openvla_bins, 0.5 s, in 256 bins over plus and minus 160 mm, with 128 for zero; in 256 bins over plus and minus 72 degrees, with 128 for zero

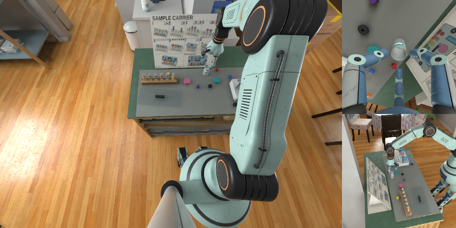R 246 -327 731, 1 37 93, -6 -93 37, 49, tips 0 -33 146, 28 16 146, -28 16 147. Base. Camera 1493, 0 -36 -93

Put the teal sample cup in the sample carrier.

128 131 135 128 128 128 87 128 128 128 128 128 128 128 128 128 128 128 128
